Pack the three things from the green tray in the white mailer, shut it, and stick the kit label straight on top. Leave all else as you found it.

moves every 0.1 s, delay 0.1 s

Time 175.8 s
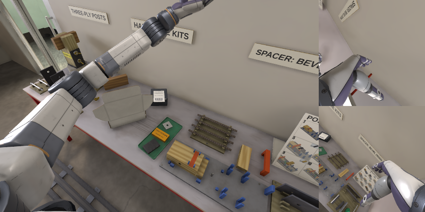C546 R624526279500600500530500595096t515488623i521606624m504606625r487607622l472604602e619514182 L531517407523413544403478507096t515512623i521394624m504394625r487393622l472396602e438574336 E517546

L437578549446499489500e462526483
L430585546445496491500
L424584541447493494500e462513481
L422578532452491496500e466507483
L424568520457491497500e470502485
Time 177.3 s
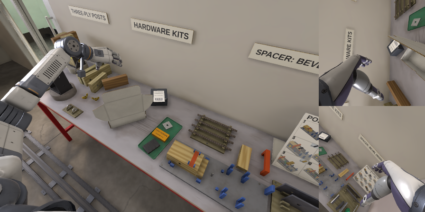C546 R624526279500600500530500595096t515488623i521606624m504606625r487607622l472604602e619514182 L434604421489582557404506473096t515512623i521394624m504394625r487393622l472396602e395583314 E517546

L470505482485494499500e492494494
L474503483487495499500e493495495
L479502486490496499500e495497497
L483501490492497500500
L488501493495498500500
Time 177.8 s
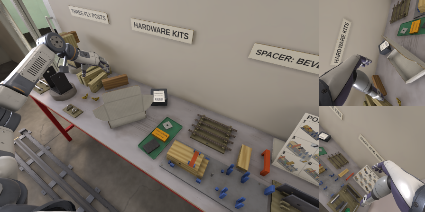C546 R624526279500600500530500595096t515488623i521606624m504606625r487607622l472604602e619514182 L421607411488593536407501464096t515512623i521394624m504394625r487393622l472396602e390580311 E517546

L494500496497499500500
L498500498
hold
hold
L500510500t500490501i500510501m500511500r500511500l500508504
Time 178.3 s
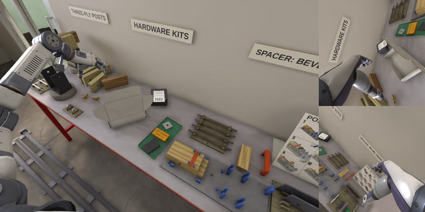C546 R624526279500600500530500595096t515488623i521606624m504606625r487607622l472604602e619514182 L418607410487594532407500463096t515512623i521394624m504394625r487393622l472396602e390579310 E517546

L500521500t500489501i500512501m500512500r500512500l500509505
L500534500t500487501i500514501m500512500r500512500
L500542500t500488500i500511500m500512500r500512500l501507503
L500549500t500488500i500512500m500512500r500512500l501509503
L500552500t500488500i500510500m500512500r500512500l501510502
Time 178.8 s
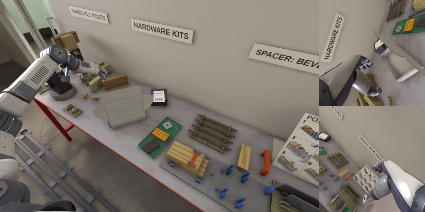C546 R624526279500600500530500595096t515488623i521606624m504606625r487607622l472604602e619514182 L418622409487594532407500463070t515496625i521412626m504411625r488410622l472406608e390584309 E517546

L500553500t500488500i500511500m500512500r500512500l500514501
L500553500t500489500i500511500m500512500r500512500l500512500
L500553500t500491500i500505500m500505500r500505500l500510500
L500552500t500498500i500505500m500505500r500505500l500504500
L500550500t500498500r500502500l500502500
